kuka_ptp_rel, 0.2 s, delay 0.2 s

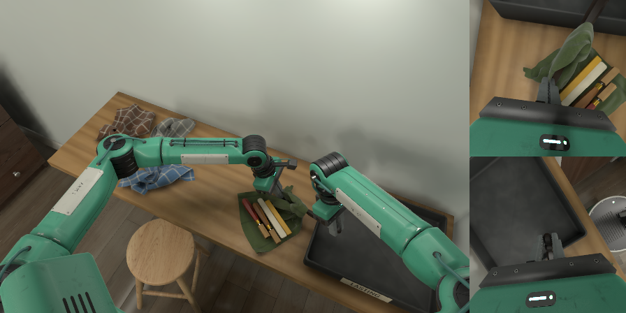R joints 117 35 -125 97 -76 92 -16, 585 -279 106, -15 -36 -92, -93 37 0, 18. L joints 82 14 -86 78 90 -65 -29, 661 -92 34, 8 -45 -89, -100 0 -8, 2. Torso joints 575. Base. Camera 133 -191 927, 53 26 -80, 44 -90 0

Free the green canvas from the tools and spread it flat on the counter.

R: GRIP(7.9)
L: PTP_REL {A1 0.01, A2 0.37, A3 0.08, A4 0.34, A5 0.03, A6 -0.09, A7 -0.03}
L: GRIP(0.0)
